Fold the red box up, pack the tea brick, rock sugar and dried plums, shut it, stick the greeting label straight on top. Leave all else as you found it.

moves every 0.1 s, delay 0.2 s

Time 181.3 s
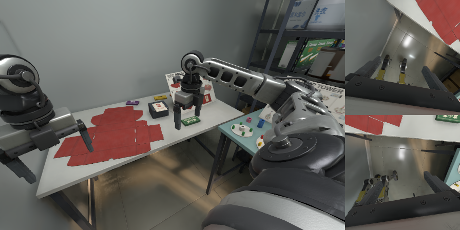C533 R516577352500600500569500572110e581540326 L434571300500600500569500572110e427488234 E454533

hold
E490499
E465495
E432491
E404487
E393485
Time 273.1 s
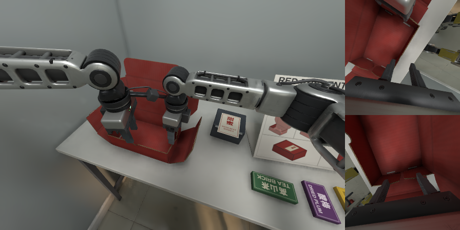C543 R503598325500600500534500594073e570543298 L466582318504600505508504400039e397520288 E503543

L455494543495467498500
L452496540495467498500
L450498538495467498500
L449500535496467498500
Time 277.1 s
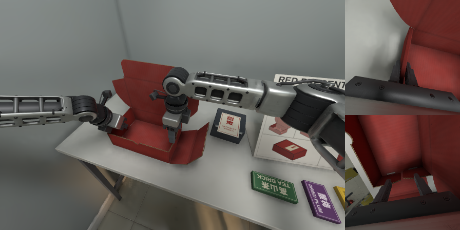C543 R503599325500600500534500594060e570543298 L448609345518586548594499467012e386532278 E503543

L496511502499499501495e502500503
L496517502499499501495
L496522501
L496526501498499501506
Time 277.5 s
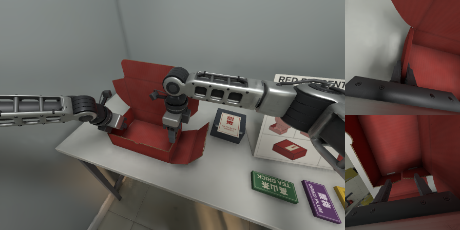C543 R503598326500600501534499594060e570543298 L448609346517586548594500467009e387532279 E503543

L496527500
L496525500
L496521500
L497519501
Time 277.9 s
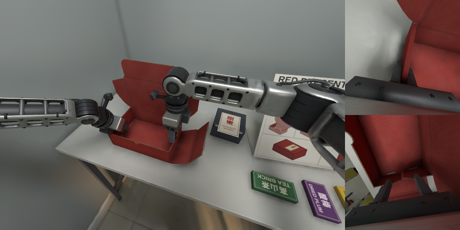C543 R503598326500600501534500594060e570543298 L448612346517586548594500467010e387533280 E503543

hold
hold
R503485499 L498509502500499500510
R506464496499501500492 L499501502
R511458495500510501500 L500499503
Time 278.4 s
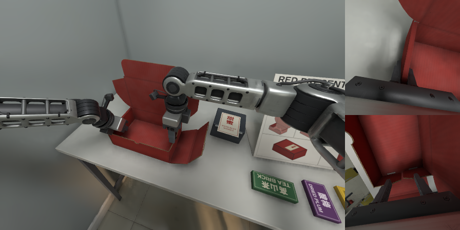C543 R503598325500600500534500594060e570542298 L448613346516587547594500467010e388533280 E503543

R517468493499521502490 L500499503
R522479494498530503500
R524485494498535503494e528495491 L499500502501500500493
R525490492498537503500e530494489
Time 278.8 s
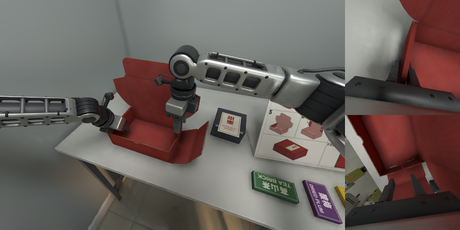C543 R508584322498600500548501588042e576537297 L448612345516587546594500467020e388533279 E503543

R526493492498538503500e530498487 L499501501
R527499491498537503500
R527504491498537503500
R527506491498537503500
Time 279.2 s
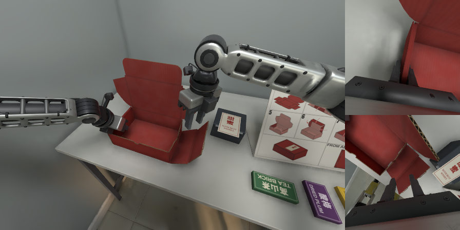C543 R519579319493600500586506551036e588536292 L448612345516587547594500467013e388533279 E503543

R528507491498537503500
R528507491498537503500
R526510492498534503500
R521527493499521502500
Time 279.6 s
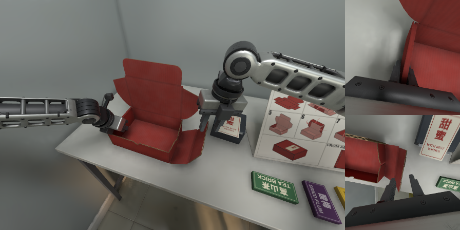C543 R532581315488599503599512492036e604539282 L448612345516587547594500467013e388533279 E503543

R514542495500508501500e514514483
R507533497
R502512499
hold
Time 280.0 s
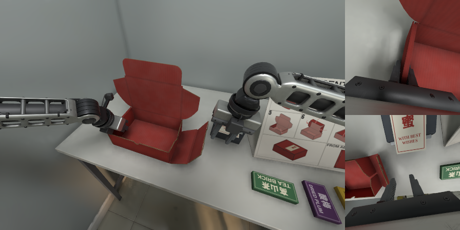C543 R540593312487599505593514466036e610544275 L448612345516587547594500467013e388533279 E503543

hold
R481499507502500505506
R462497514504500511512
R454494517504500513500
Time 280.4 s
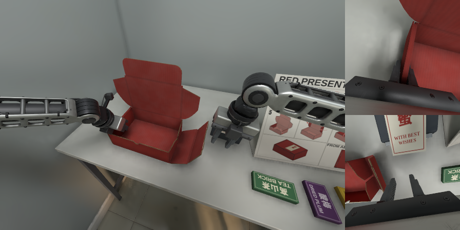C543 R539594312486599506593515466036e609544276 L448612345516587547594500467013e388533279 E503543

R455493517505500515512
R453498517508500521500
R451504517510500527506
R451508517511500530500e496531490
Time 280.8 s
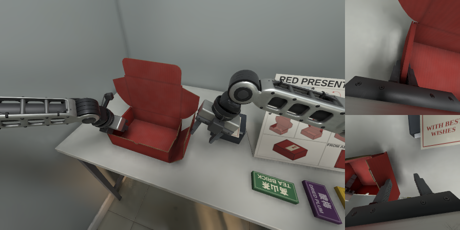C543 R520592319466593512588537468060e603550280 L448612345516587547594500467013e388533279 E503543

R455508516510500527500e493529492
R471508510503500507500e483511508
R488506504494500484500
R497505502490500471500
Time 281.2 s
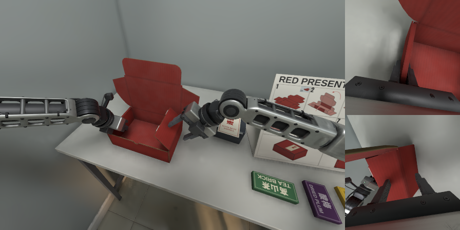C543 R501595326435572524567570475066e599560279 L447612345516587547594500467013e388533279 E503543

R500506501490500469496
R500508500495501472500
R500511500501502476493
R500513500505502479500
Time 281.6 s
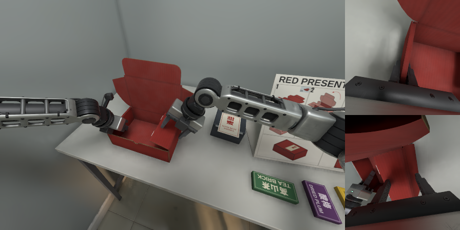C543 R499597327466593513588536469062e582551292 L448612345516587547594500467013e388533279 E503543

R500513500506502479487
R502515500509503477500
R504517499514504477482e465494507
R507517498518503481500e474496504
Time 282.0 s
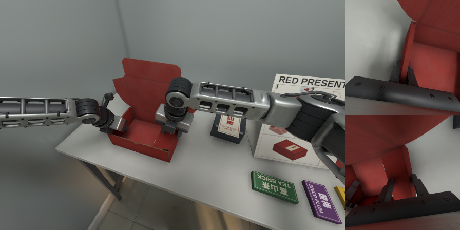C543 R499602327498598521594509467047e568547297 L447612345516587547594500467013e388533279 E503543

R505516497519501488490
R507513497513499497490
R507513496506498504490
R506511497501499503490
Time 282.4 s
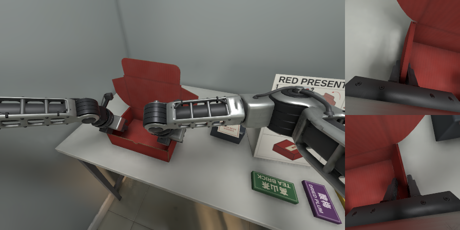C543 R502607326521587545593495464025e562546298 L447612346516587547595500467014e388533279 E503543

R504508498499500500482
R502506499499500500500
R501506500
R501511500
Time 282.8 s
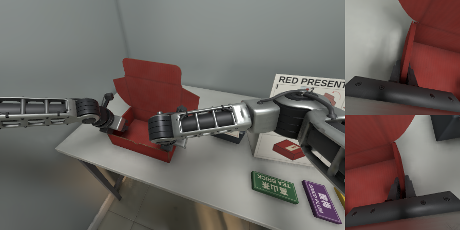C543 R503608326517586548594500466012e565547298 L448612345516587547594500467013e388533279 E503543

R501517500
R500521500
R500525500498500500506
R500525499
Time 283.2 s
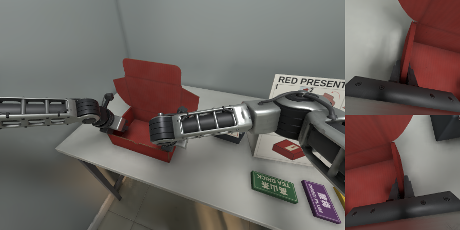C543 R504609326517586549594500466009e565548298 L447612346516587547594500467013e388533280 E503543

R500522500
R500520501
hold
hold
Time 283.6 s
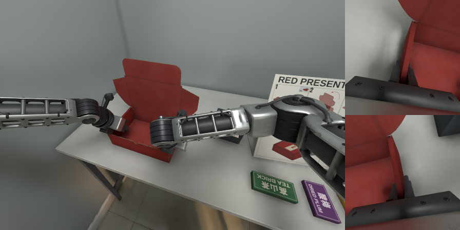C543 R504613326517587546594500466010e565550298 L447612346516587547594500467013e388533280 E503543

R501507501502500500510 L500500501
R502498502502500500497e502496501 L500500502500500499494
R502496502502500499500e499493502
Re499496501 L500500501
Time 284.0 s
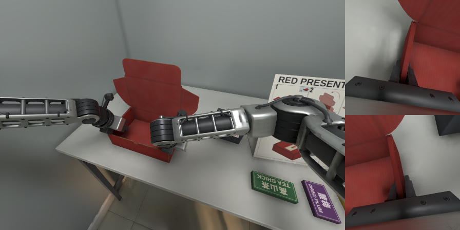C543 R504613325516588545594501466020e565549297 L448612345516587547594500467013e388533279 E503543

hold
R501499503502499500500 L501500499500498501500
R511499513501493500500 L507500498500493501500
R521499524501486500500 L515501497500487500500
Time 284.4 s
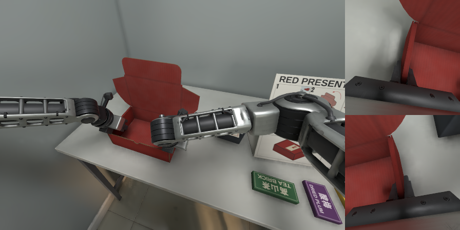C543 R504612325517587546594500466009e566548297 L447612346517587547594500467009e388533279 E503543

R526500530501483500500 L520501496500484500500
R524500528501484500500 L518500495500484500500
R514499518501490500500 L511500497500490500500
R505500507
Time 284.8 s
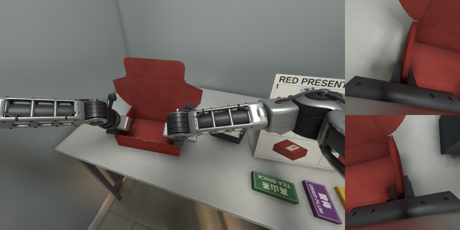C543 R511612334508587549599500483009e576546296 L452612344509586550598500483009e391535283 E503543

hold
hold
hold
hold
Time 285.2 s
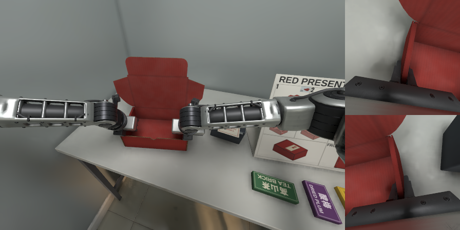C543 R515612338504587550600500492009e581544295 L455612344504586550600500492009e394536285 E503543

R500498500501500500515 L500499499499500500515
R500494499498500500500 L499495498497500500500
R500482494488500501500 L499483493487499502500
R500470488476500501500e501477503 L498470487476499503500e505482507
R499463484469500502500 L500462484469500502500
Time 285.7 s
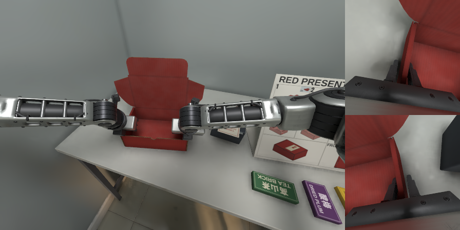C543 R515611338504587549600500492024e581544295 L455611343504587549600500492024e394536285 E503543

R497461482466500503491 L500461482466500502491
R497471486474500503500 L502470486474501501500
R497487493488500502484 L503487493488501500485
R498502497497500500500 L502501498
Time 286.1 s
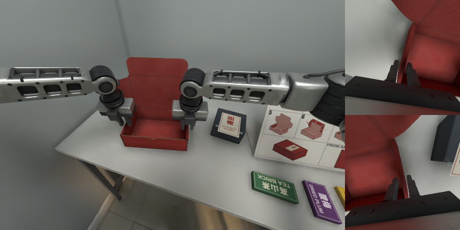C543 R515596332501599511600500491016e579535296 L454597337500599511600500493015e398528289 E503543

R498509499 L502508499499500501500
R499512500 L501511500
R500513500 L500513500
R500513500 L500514500
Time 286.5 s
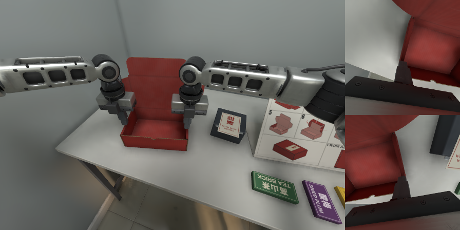C543 R514595330500600500600500492000e577536297 L455595335500600500600500492000e400528291 E503543

R500517500 L500517500
R501519500 L499519500
L499519500499500500500
hold
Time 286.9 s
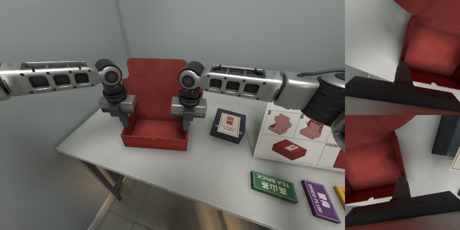C543 R513597331499600501600501492000e577537298 L455597336500600501600500492000e400529292 E503543

hold
hold
R505497498499498499518 L497498500
R512480494499494500540e516484496 L492480500e493489494
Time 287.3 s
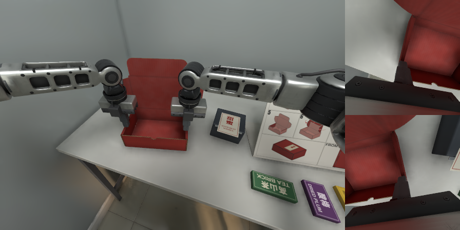C543 R513597332499600501600501492000e577538298 L455597337500600501600500492000e400529292 E503543

R529474483502486501540e537483487 L476472502e485485487
R544481469504477502540e554490476 L461475502e478488480
R552497465504472503540e562500465 L452484504
R554506465503471503519e561502457 L454487504
